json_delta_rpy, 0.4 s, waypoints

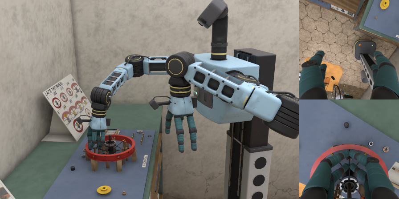R 562 -92 98, 19 3 -98, 19 -98 0, 0, tips 19 -7 131, 19 7 131, -19 8 131, -19 -8 131. L 331 341 293, 0 0 -100, 0 -100 0, 112, tips 19 66 131, 19 -66 131, -19 -66 131, -19 66 131. Base. Camera 616 1159 683, -22 -93 -30, -97 24 -2

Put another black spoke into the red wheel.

{"right": {"position": {"x": 0.0, "y": 0.7, "z": -1.0}, "grip": 0.10, "thumb": {"thumb_x": 0.0, "thumb_y": -7.3, "thumb_z": -0.1}, "index": {"index_x": 0.0, "index_y": 7.1, "index_z": -0.1}, "middle": {"middle_x": 0.0, "middle_y": 5.8, "middle_z": -0.1}, "ring": {"ring_x": 0.0, "ring_y": -6.7, "ring_z": -0.1}}, "left": {"position": {"x": 0.0, "y": 0.1, "z": 0.0}, "rotation": {"roll": 0.1, "pitch": -0.1, "yaw": 0.0}}}
